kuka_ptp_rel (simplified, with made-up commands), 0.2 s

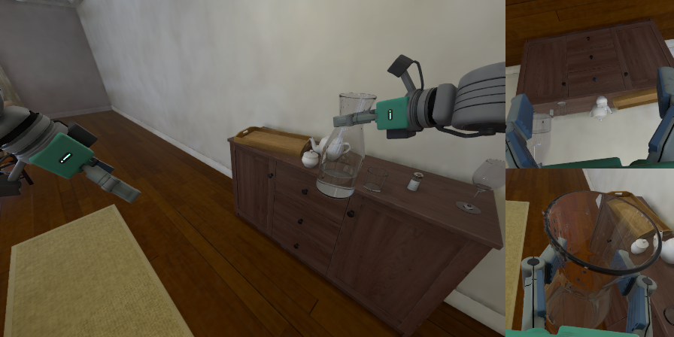R joints 145 54 45 121 55 23 69, 570 -234 284, 81 47 -34, 50 -87 -1, 53. L joints 169 42 19 127 -50 -33 2, 439 249 196, 41 -34 -85, 65 76 0, 116. Torso joints 299. Base. Head 0 30. Camera 125 -12 409, 87 1 -50, 0 -100 -1

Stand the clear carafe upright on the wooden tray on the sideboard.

R: PTP_REL {A1 0.04, A2 0.09, A3 -0.08, A4 0.01, A5 0.04, A6 -0.07, A7 -0.09}
R: GRIP(43.9)
L: PTP_REL {A1 -0.02, A2 -0.11, A3 0.07, A4 0.01, A5 0.03, A6 0.03, A7 0.08}
SET_base({forward 36.4, left 30.5, turn_left -1.86})
